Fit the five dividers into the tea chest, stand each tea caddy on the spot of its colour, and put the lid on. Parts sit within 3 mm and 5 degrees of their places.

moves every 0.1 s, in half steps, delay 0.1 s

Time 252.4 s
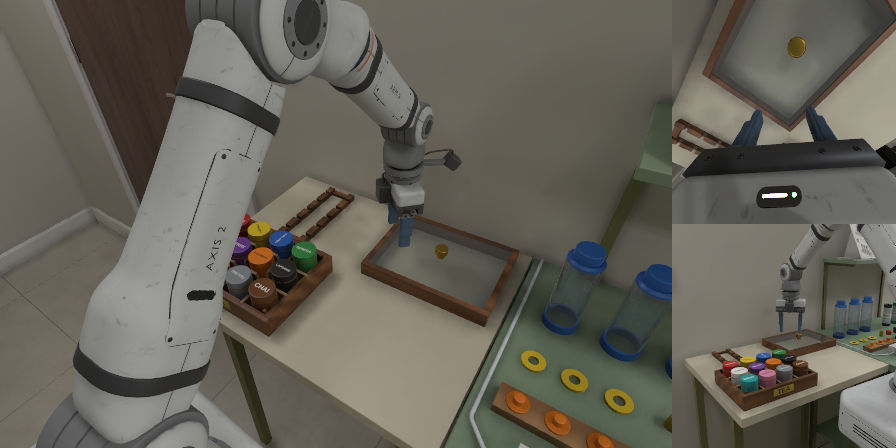C539 R531631409500600500518500402062e488518347

R587510493
R556522495
R525528497
R506520499
hold
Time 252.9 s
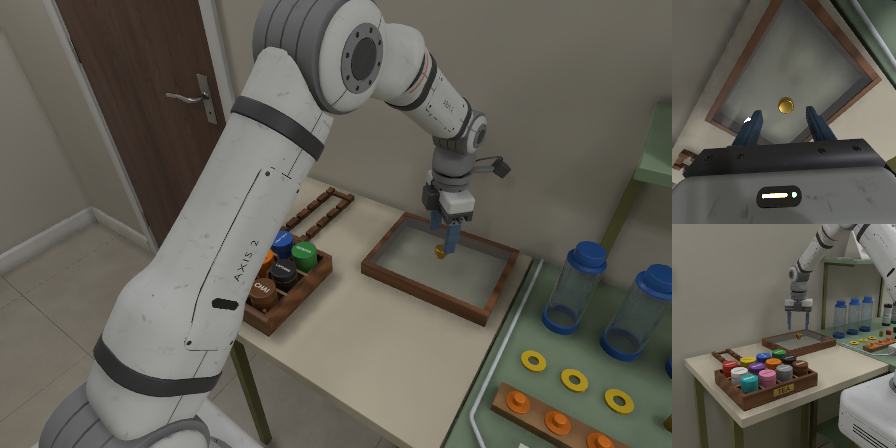C539 R549636407500600499518499402062e498526349

hold
hold
hold
R503510496
R504520493502500500500
R503528495
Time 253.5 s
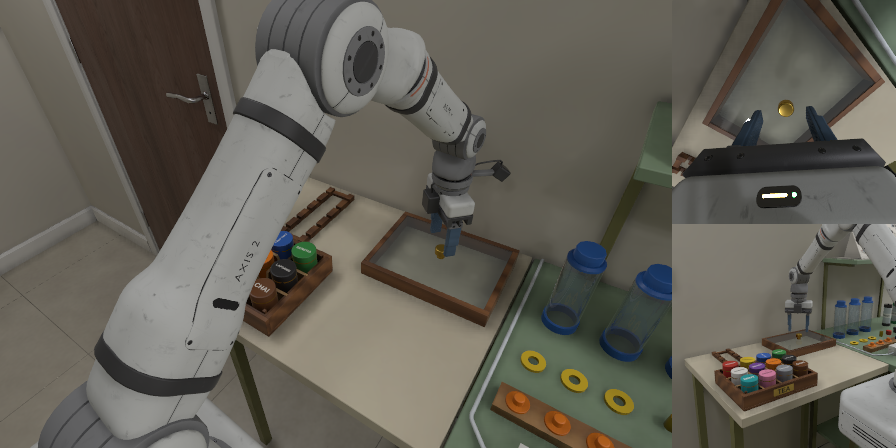C539 R550637407500600500518500402062e499526349

R500528498
R500524500
R500518500
R500508500
hold
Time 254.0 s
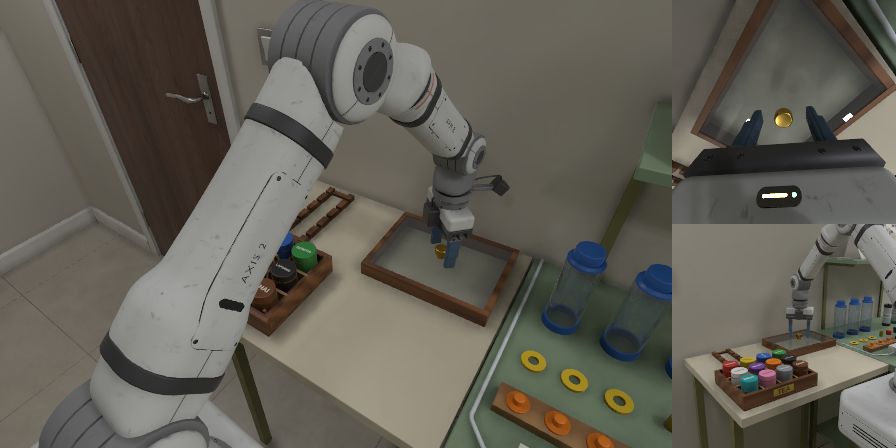C539 R550644406500600500518500402062e501529350

hold
R500500500500500500460
R500500500500500500460
R500500500500500500460
R500500500500500500460
R500500500500500500460
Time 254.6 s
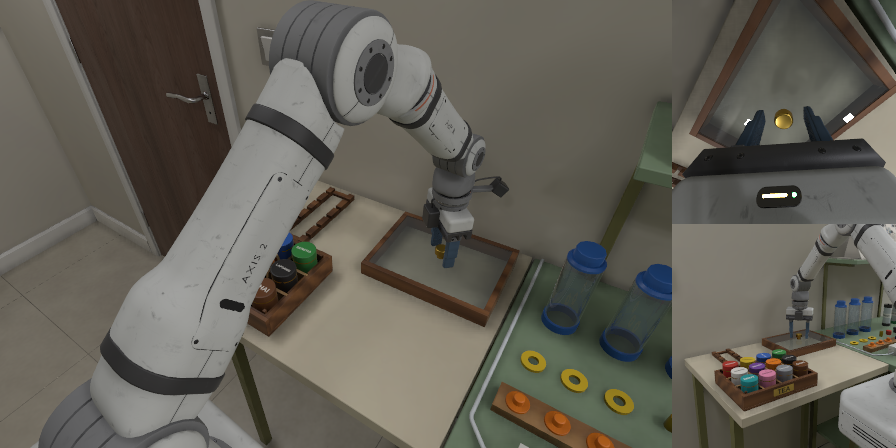C539 R550644406500600500518500402051e501529351

R500498500500500500460
R500498500500500500467
hold
hold
hold
R500482500
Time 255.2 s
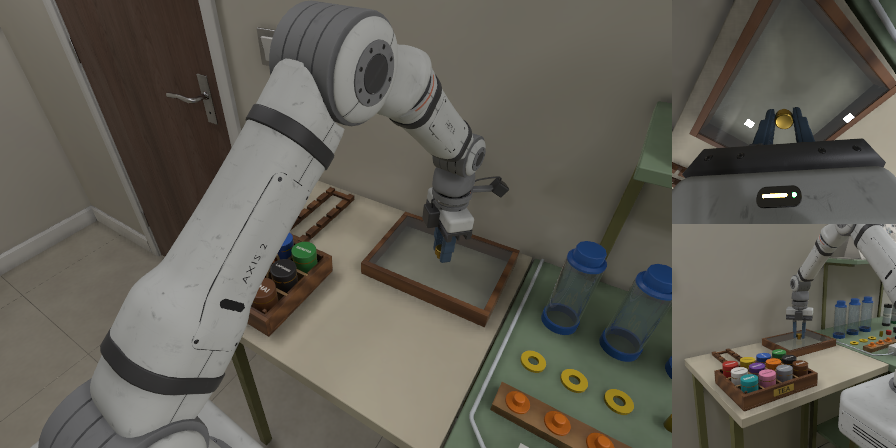C539 R550644406500600500518500402025e501529351

R500452500
R494420499
R486398497
R465406499
R435430499
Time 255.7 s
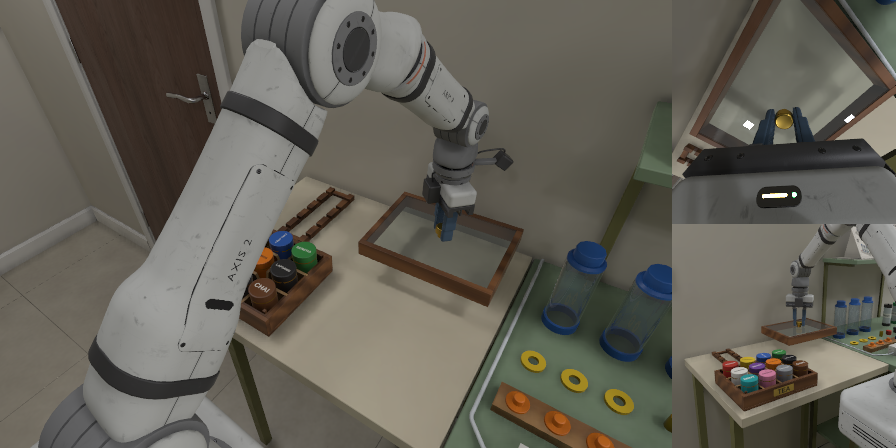C539 R548627406500600500518500402025e496523346

R409462496
R397482495
R393494495
R393498497
R393498497498502502500
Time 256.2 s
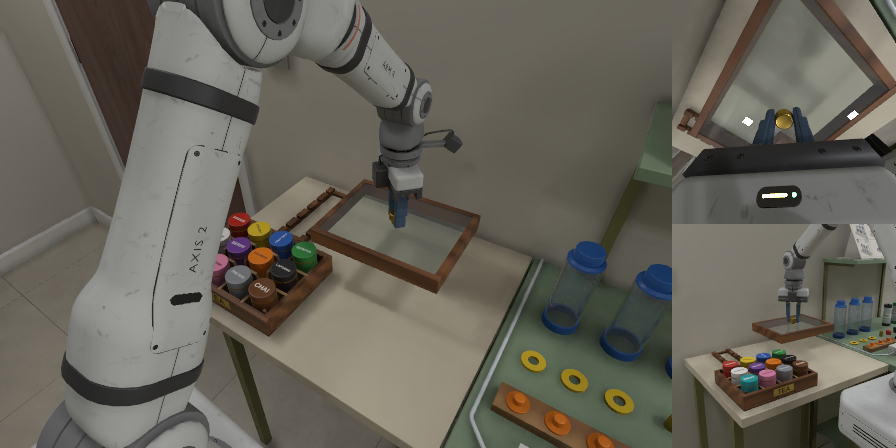C539 R523621406500600500517500402025e482512340

R393498497
R393498497
R393496497
R393496495500500500500
R394498497
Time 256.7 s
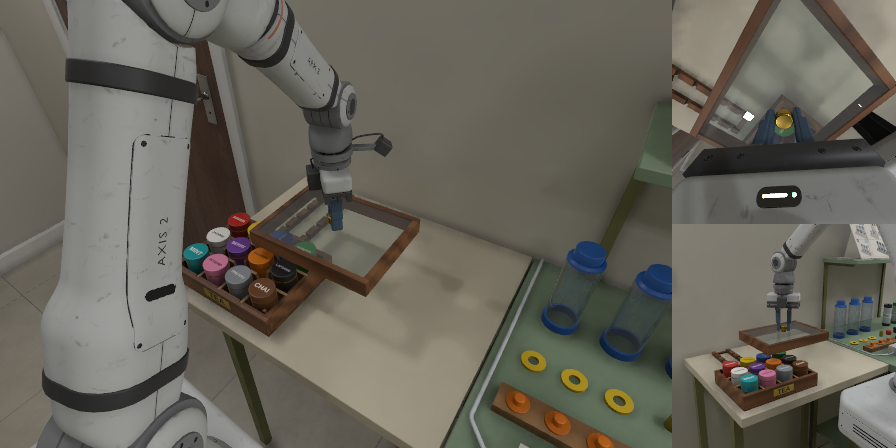C539 R495621405500600500516500401025e469506337

R394498497
R394498497
R401496496
R409498498500502500500
R421498498
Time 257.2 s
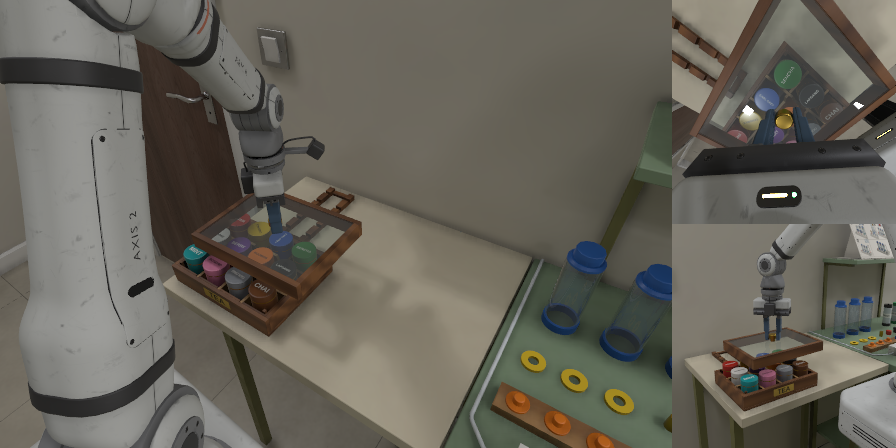C539 R467621405501600500516500401025e457503334

R435500499
R453504499
R474514499
R488514500
R496508499
